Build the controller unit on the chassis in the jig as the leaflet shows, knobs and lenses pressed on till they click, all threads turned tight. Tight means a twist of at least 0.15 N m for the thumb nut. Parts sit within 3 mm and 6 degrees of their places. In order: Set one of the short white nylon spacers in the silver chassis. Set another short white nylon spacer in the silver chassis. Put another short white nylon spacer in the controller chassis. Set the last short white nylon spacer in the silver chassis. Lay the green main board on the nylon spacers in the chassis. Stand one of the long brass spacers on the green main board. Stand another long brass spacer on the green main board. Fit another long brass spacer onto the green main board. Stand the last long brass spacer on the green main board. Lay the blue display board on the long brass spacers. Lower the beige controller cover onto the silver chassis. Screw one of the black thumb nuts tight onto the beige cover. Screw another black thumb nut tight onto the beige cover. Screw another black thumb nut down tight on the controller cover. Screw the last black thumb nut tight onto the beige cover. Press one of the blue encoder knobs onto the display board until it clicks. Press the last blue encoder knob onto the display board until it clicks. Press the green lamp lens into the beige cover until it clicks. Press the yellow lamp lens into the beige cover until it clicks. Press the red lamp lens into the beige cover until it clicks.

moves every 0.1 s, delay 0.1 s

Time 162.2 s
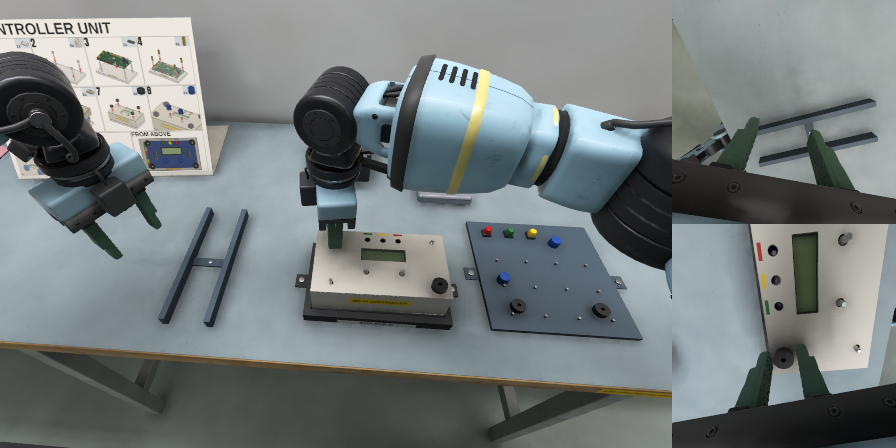C551 R499604330500600501517501401028e569546295 L427596325500600500555500583055e370532274 E504550

R500500500500447499500e499498500
R500500501501446499500
R500500500500446500500
R500500500500446500500e501498500
R500500500500447500500
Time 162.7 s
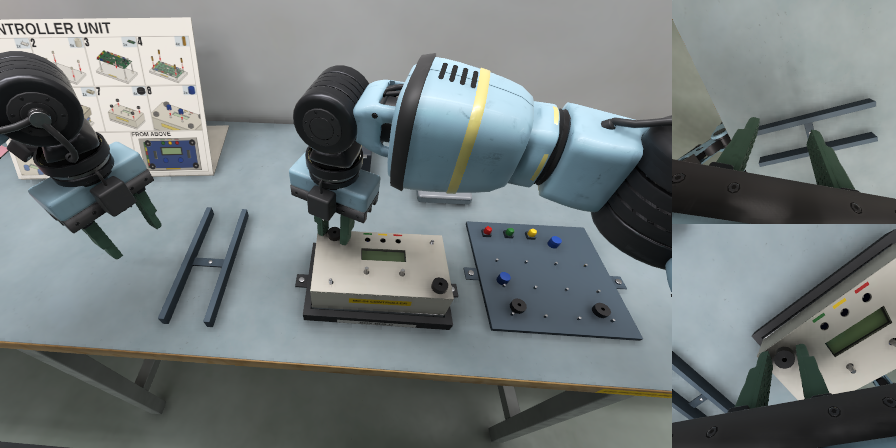C551 R499604330500600501593500463028e569546296 L427596325500600500555500583055e370532274 E504550

R500500500500447499500
R500500500500446499500e499498500
R500500500500446500500
R500500500500446500500
R500500500500446499500e499498500
